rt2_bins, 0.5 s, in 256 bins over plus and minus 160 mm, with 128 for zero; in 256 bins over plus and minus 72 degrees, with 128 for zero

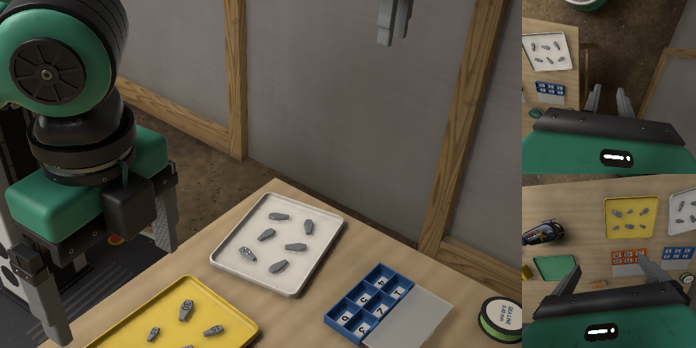R 642 -328 239, 0 0 -100, 0 100 0, 110. L 630 245 252, 0 0 -100, 14 99 0, 30. Camera 923 -524 588, -46 66 -60, 82 57 0

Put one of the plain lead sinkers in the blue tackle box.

0 128 128 128 128 128 128 0 125 58 78 128 127 95 185
